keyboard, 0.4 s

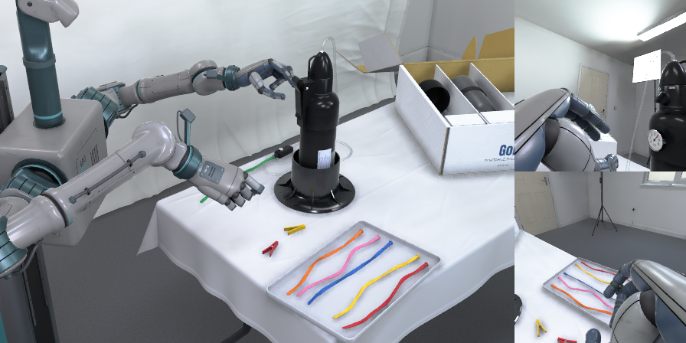R -28 802 1237, 29 79 54, 88 0 -48, 23, tips 17 19 106, 17 78 106, 6 37 87, -9 32 79, -18 32 70. L 76 785 1682, 73 37 -57, -64 65 -40, 27, tips 15 -27 122, 24 -68 123, 6 -69 123, -8 -31 78, -19 -33 70. Camera 1007, 0 52 85, 100 -1 0

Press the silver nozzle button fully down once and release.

L> a8 f32 w20 q14 j8 x1
